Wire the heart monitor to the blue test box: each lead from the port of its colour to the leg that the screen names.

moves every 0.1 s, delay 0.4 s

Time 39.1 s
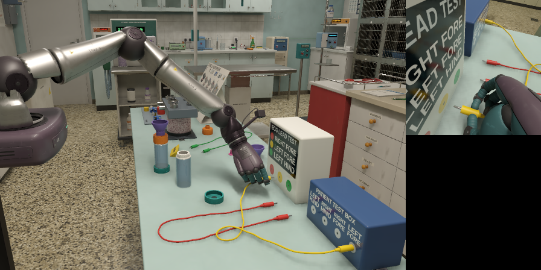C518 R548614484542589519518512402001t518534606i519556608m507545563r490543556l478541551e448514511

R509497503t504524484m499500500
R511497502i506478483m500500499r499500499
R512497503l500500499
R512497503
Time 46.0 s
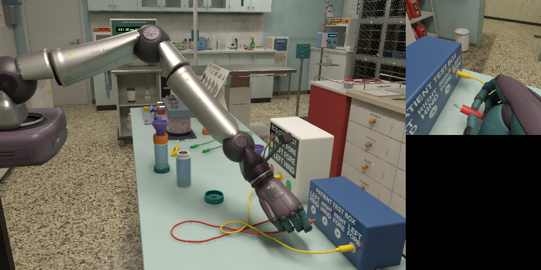C518 R559611417552585513523501403001t518534606i518556608m507544563r490542556l478541551e467513477

hold
hold
hold
hold
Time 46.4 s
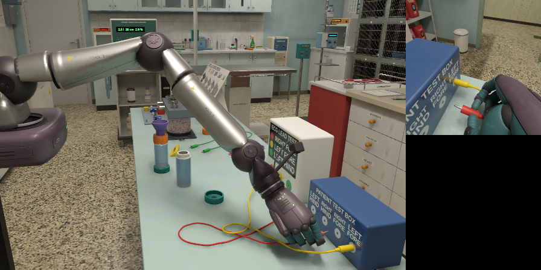C518 R563614411552585512522500402001t517534606i518556608m506545563r490543556l478542551e470517470

R500499500
hold
hold
R499499500
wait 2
R502499501499501503500e502502496
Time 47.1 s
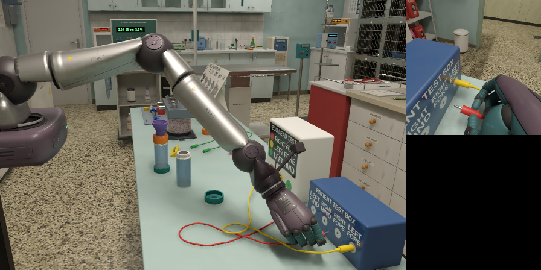C518 R563614411552585512522500402001t517534606i518556608m506545563r490543557l478542552e470517470

R505499501498502506500e501500492
R507499501498503509500e503503489
R508498501497503511500e503505488
R509498502
R510499502499501506500
R510499502
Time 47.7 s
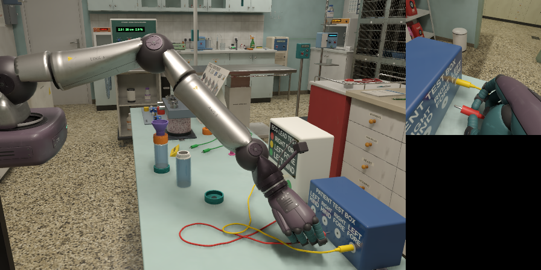C518 R564614411549587510521500402001t517534606i518556608m506545563r490543557l478542552e470517470

R509498502500500501500t500505498i502493496
R509498503t500509496i502490494m500500501
R509497504t500511494i502488492
R510497505m500500499
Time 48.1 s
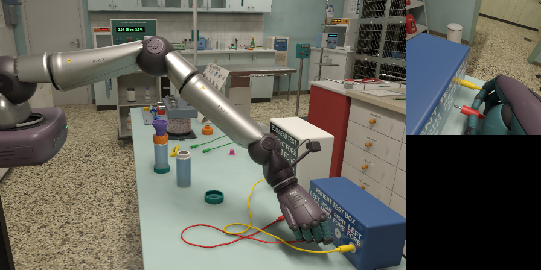C518 R567614412541591508518500402001t517534606i518556608m506545563r490543557l478542552e471519466

R511497506t501513494i502486492r500500499l500500499
R511497507t503515492i500485490
R511497508t505517491i501483488
R509498506t505519489i504480485
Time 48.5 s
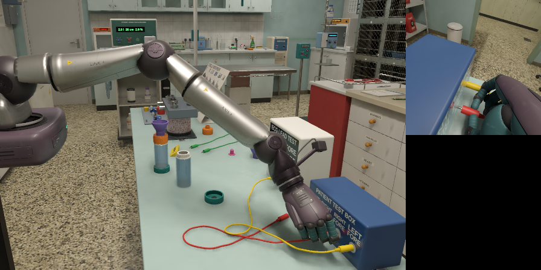C518 R570614412540591507518500402001t516535606i521557609m506545564r490543557l478542552e471521465

Rt505521487i505478483
Rt506523485i506476481
hold
hold
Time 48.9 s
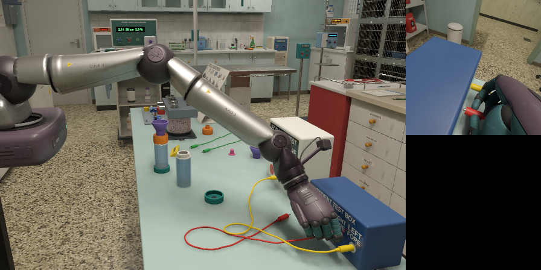C518 R572613413540591507518500402001t514535606i518557609m507545563r490543556l478542551e472523463

R499499501i506476480
R496499499
R495499499
hold
Rt504521487i505477482
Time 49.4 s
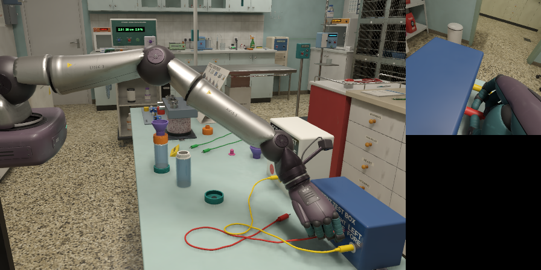C518 R573613413540591507518500402000t514535606i518557609m507545563r490543556l478542551e472524463

Ri505477481
Rt505522486i506476480
hold
R497499499t502512493i502486491
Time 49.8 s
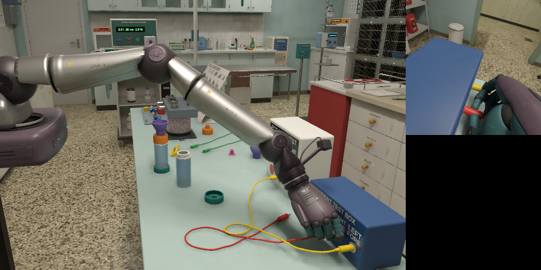C518 R573613413541591508519500402000t515536606i518557609m507545563r490543556l478542551e472523463

R498499499t499500500i501500500
R499499500t500498500i500502500
Rt500496500i499504500
Rt500492501i499509499m500499503r500499502l500499501
R499498500t501495500i498508498m500499506r501497503l501497503
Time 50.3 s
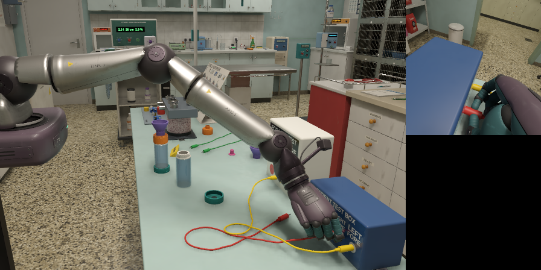C518 R572613413541591508519500402000t515536606i519557609m507545563r490543556l478542551e472523463

R497492500t502498500i499504499r500498506l501498505
R493483500500499499500i499499499m500500506r500499504
R488476507501494499500t501498500i499502500m500500506r500500503l500500502
R482473521501486497500i499502500r500500502l500500502
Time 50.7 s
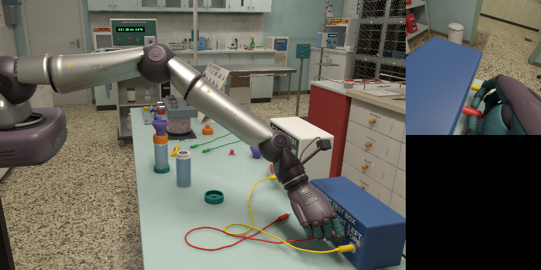C518 R572613413541591507518500402007t515531607i519561609m507544563r490542556l478541551e472523463

R473476536502477496500r500500502
R464483548503470494500t500499500r500500502
R456496553504467493500r500500502l501500502
R450511551504467493500r500500502
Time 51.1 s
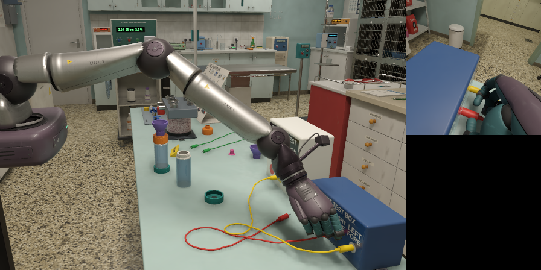C518 R571610413541591508520500402011t517529607i518565608m507543571r490540562l478539556e471519465

R452522545504472494500r500500502
R461527539503479496500l500500501e499498499
R475526531502486497500
R487523522
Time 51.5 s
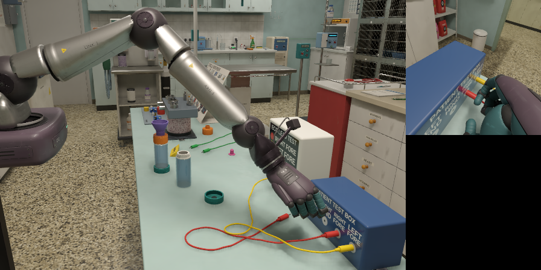C518 R562604426542588522546500411014t517527607i517567608m506543574r490540564l478539558e466501467

R495517512501496499500
hold
hold
hold
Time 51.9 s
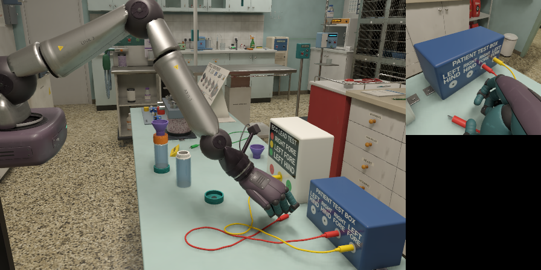C518 R549611441539585535568500426014t517527607i517567608m506543574r490540566l479539559e464497467

hold
R501500499500503500500
R503501498500505500500
R505502497500509500500
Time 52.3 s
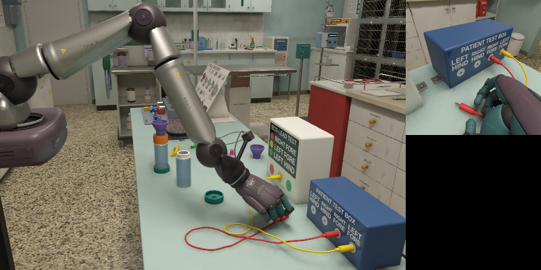C518 R548615444538584537570500429014t517527607i517567608m506544574r490540566l479539559e465500468

R506503497500511500500
R506503496500511500500
R505503498500509500500
R505505499500506500500
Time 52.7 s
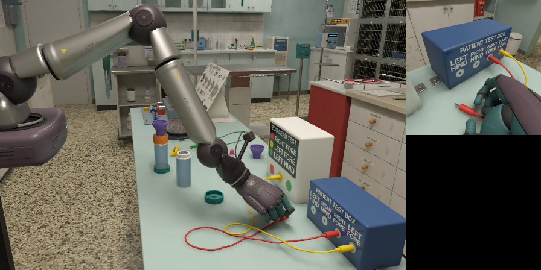C518 R548615443540584536568500427014t517527607i517568608m506544574r490540566l479539559e465501469

R505509501t500501500i500499500
R504512502t500503499i500497499r500500499l500500499
R503513502t501505500i501495500r499500500l501500500
R502510501t500504500r499500500
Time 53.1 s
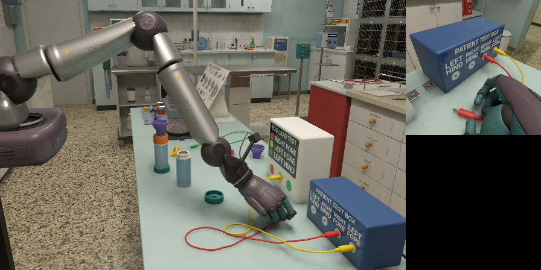C518 R551617442543584532559500420014t517527607i517568608m506544574r490540566l479539559e465504475

R501506500i500495500r500500501l500500501
R500504500t500502500i500495500
R499502500i500495500
R499501500t500502500i500496500
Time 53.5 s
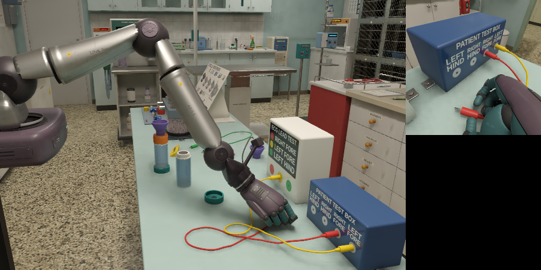C518 R552620443544584531558500419009t518530606i518564608m507543574r490540566l479539559e466508477

Rt500503500i500497500
R499500499t500499500i500499500
Rt501503498i501496498m500500499r500500498l501500499
Rt501506497i502493496m500500497r500500497l501500497
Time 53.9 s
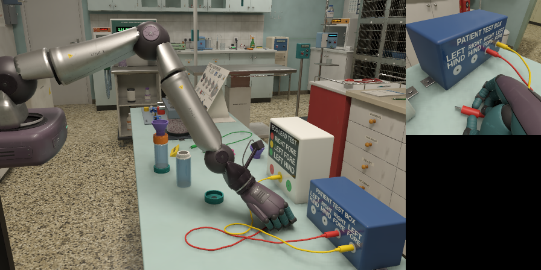C518 R552622443544584531558500419003t518533606i518559608m507543574r490540567l478539560e466510478

Rt501508496i502492495
R499495502t501513494i502488493m500500497r500500497l501500497
R500485505t502518490i503483489m500500497r500500497l501500497
R502475517500501501500m500500497r500500497
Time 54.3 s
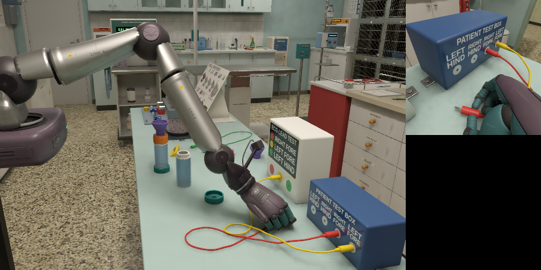C518 R552622443544584531558500419002t518533606i519557608m507543573r490540566l479539559e466511478

R504467534501502501500i503482489m500500497r500500497l500500498
R503465553501505502500t501514492i503486491m500500497r500500497l500500498
R500466567502510503500t501509495i502490494m500500497l500500498
R492472575503515504500t500506497i501493496m500500497r500501497l500501498
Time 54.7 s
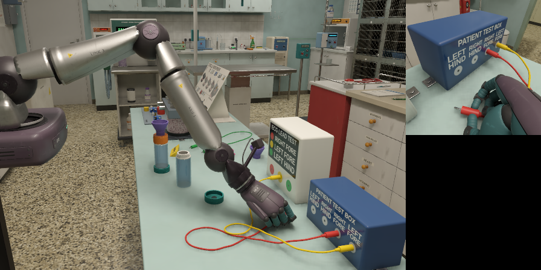C518 R553620444544584531558500419001t518534606i519556608m507544569r490540562l479539555e466510478

R480481577505520504500t501507497m500500497l500501498e448515581
R471492577505522503500t501508496i502492495m500501498e445524576
R467502576506521501500r499501499l500501499
R470511570505518500500t501509496i502491495
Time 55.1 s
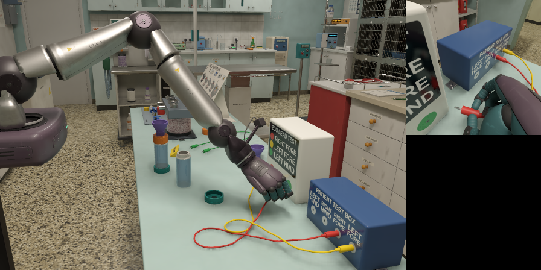C518 R554610460544585529553502415001t518534606i518556608m507544565r490540559l479539553e459504490

R477517558504514499500t501510495r500502499l500501500
R488518542503510500500i501491494l500501500
R499516527502506500500t501509495
R505511514
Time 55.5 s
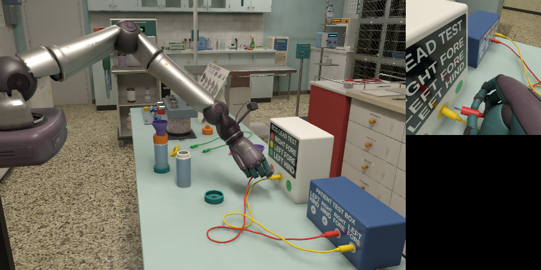C518 R546607484547585524532509406001t518534606i519556608m507545563r490541557l478541551e443509514

R505506506
hold
hold
hold
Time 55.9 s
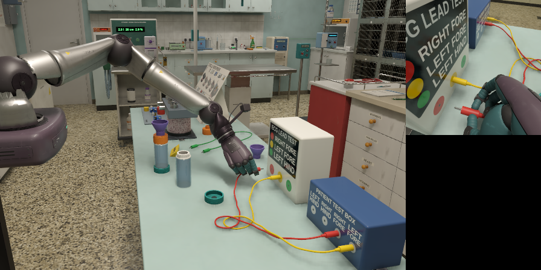C518 R542613498550584521521512403001t518534606i519556608m507545563r490542556l478542551e434519524

hold
hold
hold
R499499498
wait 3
R506498500500502501500
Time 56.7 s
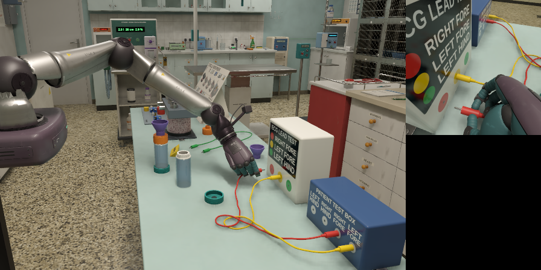C518 R543614499550584521521512403001t518534606i519556608m507545563r490542556l478542551e435522524

R511498501500504502500
R514498501
R513499501
R510499501500501501500
R509498502t501512494i503488493
R508498502t502519489i504482487m500500501r499500501l501500501
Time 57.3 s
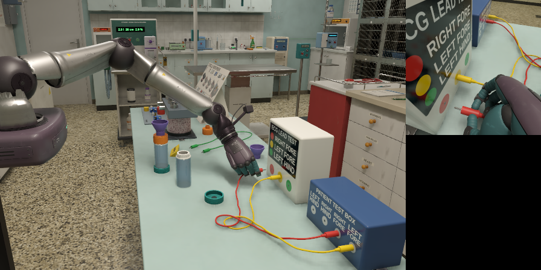C518 R545614499549584521519512403001t518534606i519556608m507545563r490542556l478542551e436523523

R508498502t502523485i505478483
R509498502r500501500
R510498503t503524484i505477482m500500499r500501499l500500499
R512498504t504524485
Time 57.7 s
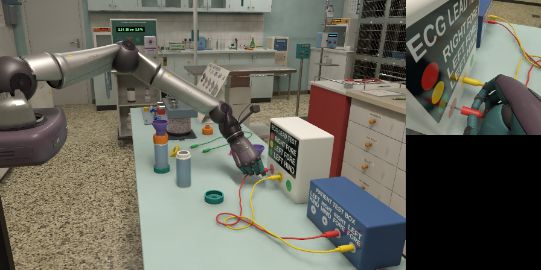C518 R549614500549585519517512402001t518534606i518556608m507545563r490542556l478542551e439525521

R511498504
R511498503
R508498503
hold
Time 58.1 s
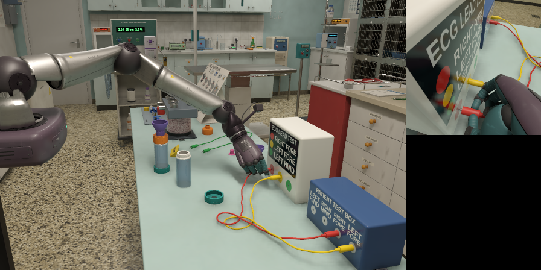C518 R551613500548585519517512402001t516535606i519556609m507545563r490543556l478542551e441526520

R505498502
hold
hold
R500498500
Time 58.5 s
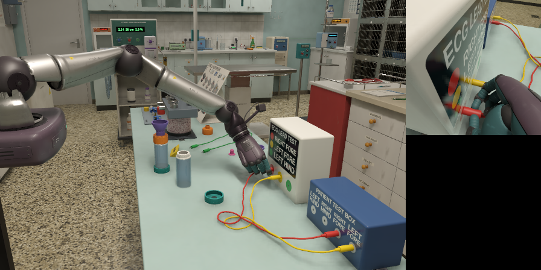C518 R553613501548586519516512402000t515535606i519557609m507545563r490543556l478542551e442527518

R496499498
R495499498
hold
Rt505522485i505478483m500501500
Rt504518489i504481487
Rt503521487i504480485
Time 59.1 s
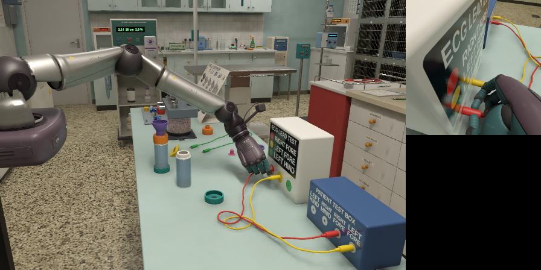C518 R553613501549585519517512402000t515535606i519557609m507545563r490543556l478542551e442527519

Rt503523485i505478483
R499499498t502515491i503485490
Rt500503499i500497499
R500499498t500498500i499501500
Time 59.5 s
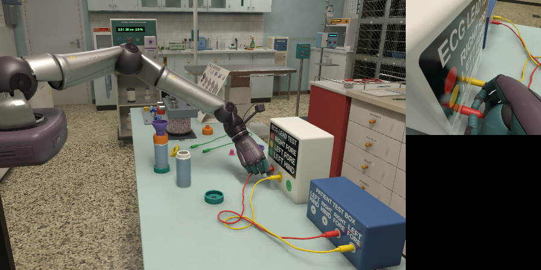C518 R552613501549585519517512402001t517535607i518556609m507545563r490543556l478542551e441526519

Rt500496500i499504500
R500499499t500493501i499509499m500499502r500499501l500499501
R499498499t501493501i499508498m500499505r500500503
R498494499t501498500i499504499m500499506r500498506l501498505
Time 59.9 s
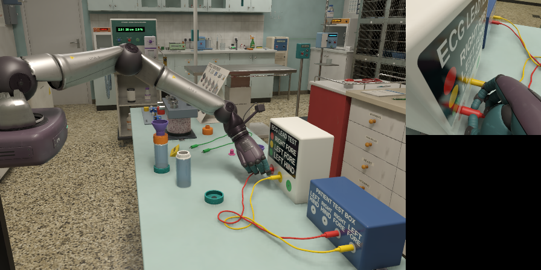C518 R552613501548585519517512402002t516534607i519556609m507545563r490543556l478542551e441526519

R496487499t501502499m500500506r500499504l501499504
R493479498t501499499i500503500m500500506r500498506l501498504
R490472497i500503500m500499505r500499505l501498503
R486466496499500499500t500498500r500499503l501499503
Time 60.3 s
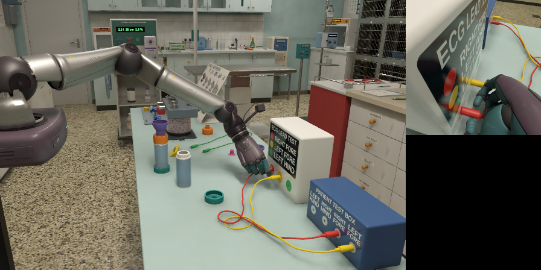C518 R552613501548585519517512402013t517527608i517565608m507544566r490543558l478541552e441526519

R480460496497500499500r500500502l500500502
R474453495495500499500
R470448495494500499500l500501501
R468446494494500499500
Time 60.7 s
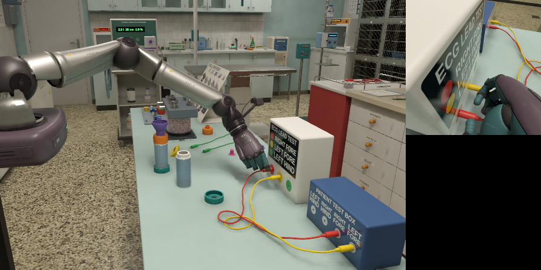C518 R550607500549585519517512402014t518527606i517568608m507544573r490540565l479538557e440522520

R469447494494500499500
R471452494494500499500
R477461495
R483472496497501500500
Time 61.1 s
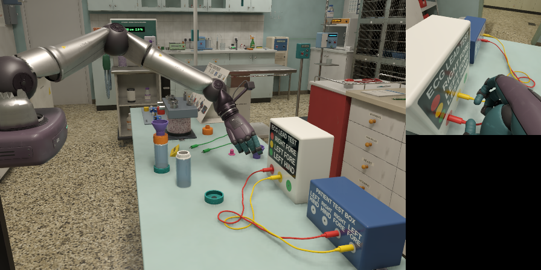C518 R543593499550585515517508402014t517526607i517568608m507543574r490540566l479539559e431511524

R491484497498500500500
hold
hold
R499499499
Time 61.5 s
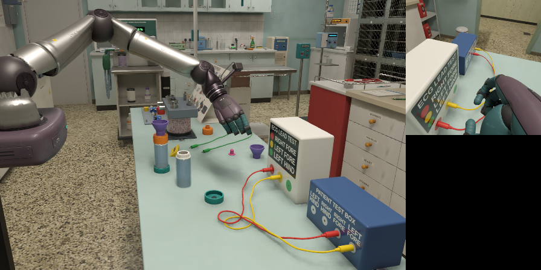C518 R534578498550586511518502402014t517526607i517568608m507543574r490540566l479539559e420501526

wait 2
B502505500
B505515500
B510528500
R499500502 B514540500
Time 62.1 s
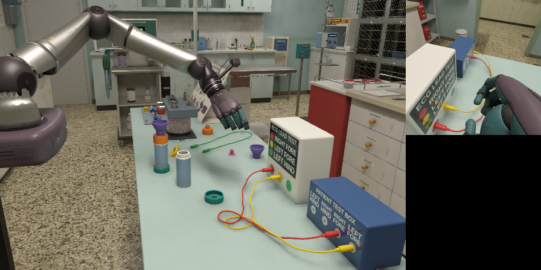C518 R533575497550586509518500402014t517526607i517568608m507543574r490540566l479539559e417499527

B517551500
B519558501
B521562501
B522563501
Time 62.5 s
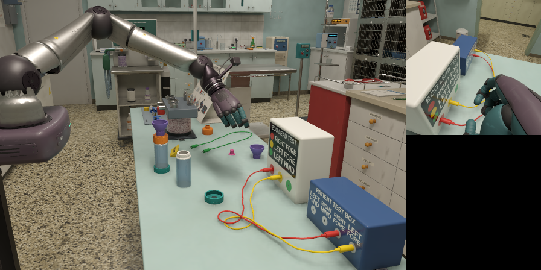C518 R534575504550586509518500402014t517526607i517568608m507543574r490540566l479539559e418499532

B522562500
B520558500
B517551500
B514541500
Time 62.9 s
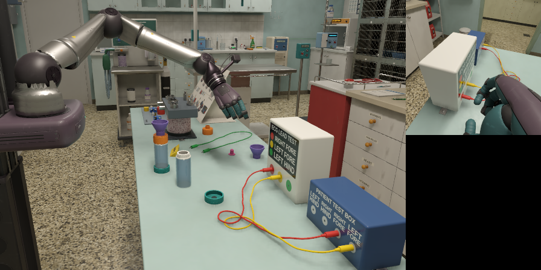C518 R536575530550586509518500402014t517526607i517568608m507543574r490540566l479539559e421499556

B510529500
B506517500
hold
hold
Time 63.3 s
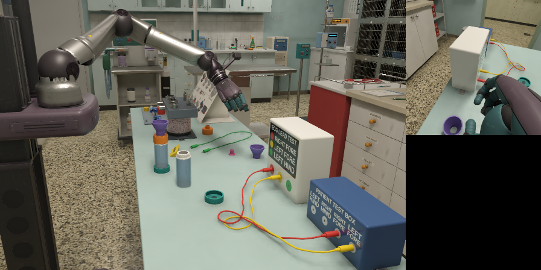C518 R539575555550586509518500402014t517526607i517568608m507543574r490540566l479539559e424499581

hold
hold
hold
hold
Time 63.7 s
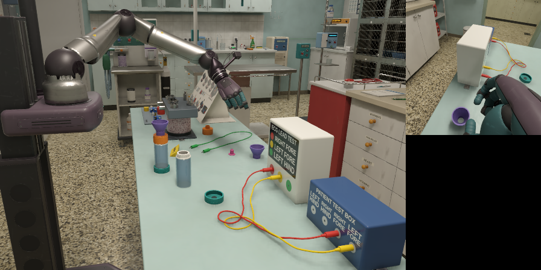C518 R540575561550586509518500402014t517526607i517568608m507543574r490540566l479539559e425499590

hold
hold
R509499495501498501500
R520500491503495502500
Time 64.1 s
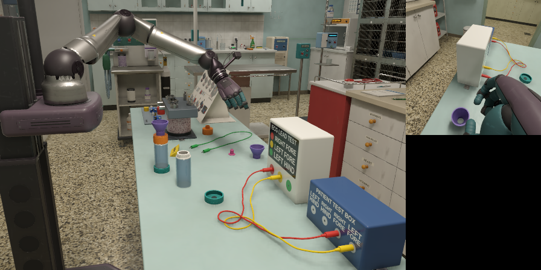C518 R540575561550586509518500402014t517526607i517568608m507543574r490540566l479539559e425499590

R538504488505489503500
R551508488507482505500
R555512495508473506500
R552514505508467506500
R540515518506462505500
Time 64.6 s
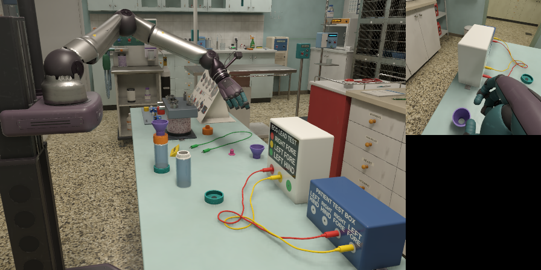C518 R542575560549586511520501402014t517526607i517568608m507543574r490540566l479539559e427499588

R528514528505460504500
R516513534504459503500
R507512536503460503500
R500510535502460502500
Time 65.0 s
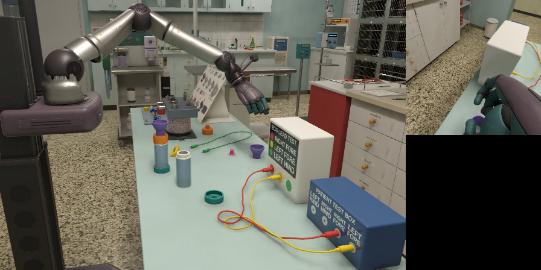C518 R558580559539588528542510410014t517526607i517568608m507543574r490540566l479539559e445493574

R494510533501460502500
R488510529501459501500
R483509525501459501500
R478509519501458501500
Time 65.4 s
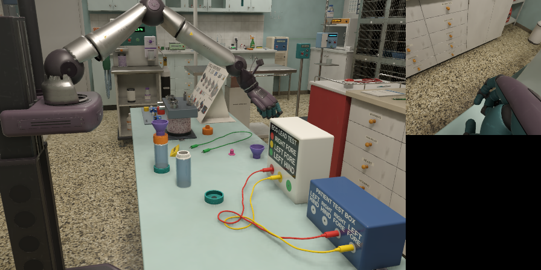C518 R565585569518588544575517436014t517526607i517568608m507543574r490540566l479539559e458489556

R474508514501458500500
R469507508502456500500
R464507503502455499500
R459506497503453499500
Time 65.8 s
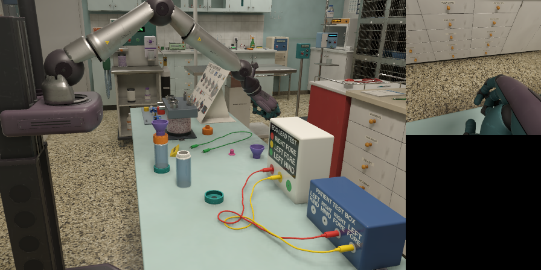C518 R561589579496588548595519474014t517526607i517568608m507543574r490540566l479539559e466489537

R455507492503451499500
R451508487503449499500
R448509484504447499500
R447511482504445499500
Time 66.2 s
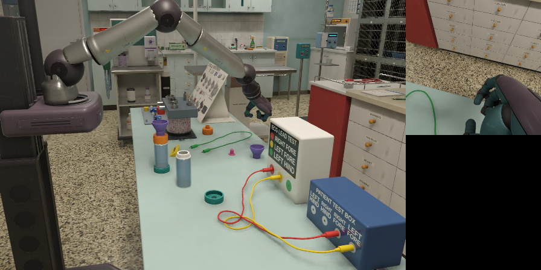C518 R552592582474587541596519519014t517526607i517568608m507543574r490540566l479539559e472495519

R448512482505444500500
R451514484505444501500
R455515485506445502500
R459517489506445503500
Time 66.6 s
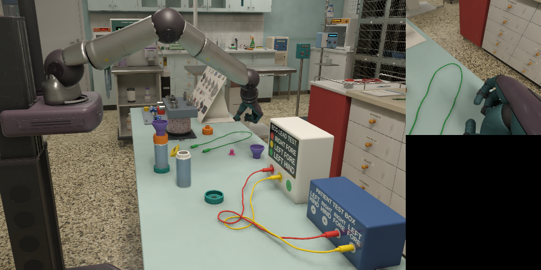C518 R538594578458587525573517566014t517526607i517568608m507543574r490540566l479539559e475502505

R463519492506445503500
R467523496505444504500
R471526498505445505500
R475528500504450506500
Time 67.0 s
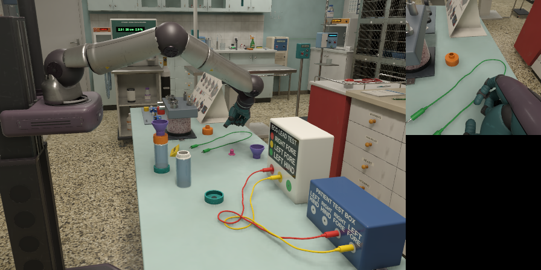C518 R521599572450587498516511598014t517526607i517568608m507543574r490540566l479539559e478514504

R479529500503457506500
R484525499501469504500
R488521498500481503500
R493513498500490501500
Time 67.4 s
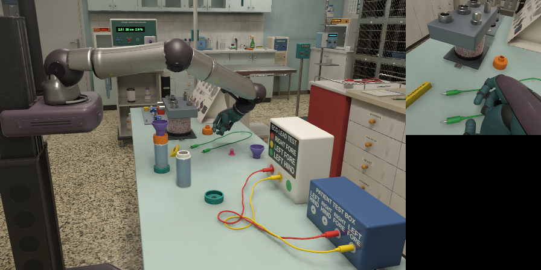C518 R512605569454586477465506593014t517526607i517568608m507543574r490540566l479539559e480524514

R496506498500496501500
hold
hold
hold
